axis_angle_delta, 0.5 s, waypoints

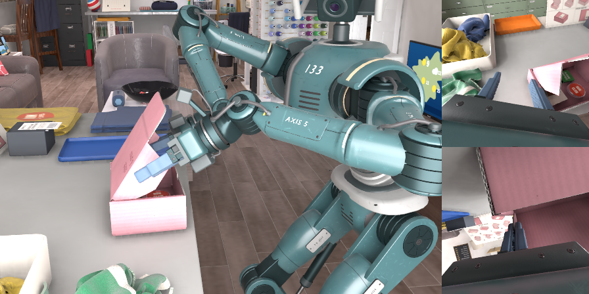R 487 -67 106, 93 -4 -36, 6 100 2, 2. L 513 229 162, 80 -26 -54, -44 -87 -23, 60. Base. Camera 599 1063 485, -24 -92 -32, -97 26 0

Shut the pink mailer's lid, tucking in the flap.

right position: -0.1 -0.2 -0.4; rotation: 0.11 0.92 -0.37 0.6; gripper: 0.5
left position: 5.3 -3.5 8.0; rotation: 0.67 0.35 -0.65 43.6; gripper: 7.0
base: 0.0 0.0 0.0
